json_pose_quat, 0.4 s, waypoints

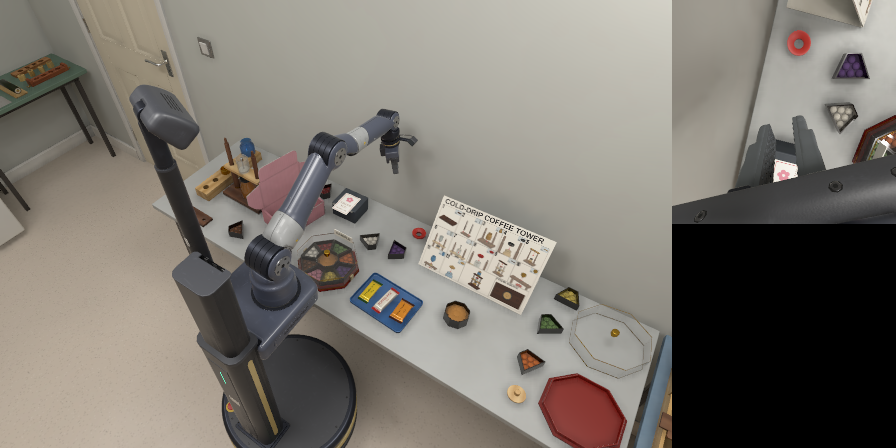R 713 -65 319, 9 -16 -98, -86 -51 0, 20. Base. Camera -506 -699 1476, 54 42 -73, 58 -82 -4
{"arm": {"position": [0.713, -0.065, 0.319], "rotation": [0.046, 0.865, -0.493, 0.079], "gripper": 0.020}, "base": [0.000, 0.000, 0.000]}

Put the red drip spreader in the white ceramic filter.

{"arm": {"position": [0.713, -0.066, 0.319]}, "base": [0.011, -0.089, -0.003]}
